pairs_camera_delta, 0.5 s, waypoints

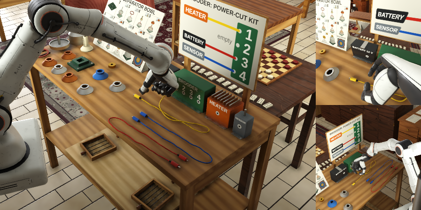R -37 -55 1581, -48 60 64, 68 -20 70, 11, tips 24 44 154, 25 90 157, 9 61 105, -14 57 94, -30 56 84. Base. Camera 951, 0 -81 -59

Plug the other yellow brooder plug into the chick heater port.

position x=-3 y=+24 z=+15 rotation rx=+9.8 ry=-3.2 rz=-16.7 grip=-1 thumb thumb_x=+1 thumb_y=+0 thumb_z=+0 index index_x=+0 index_y=+0 index_z=+0 middle middle_x=+0 middle_y=+0 middle_z=+0 ring ring_x=+0 ring_y=+0 ring_z=+0 little little_x=+0 little_y=+0 little_z=+0 | base forward=+0 left=+0 turn_left=+0.0
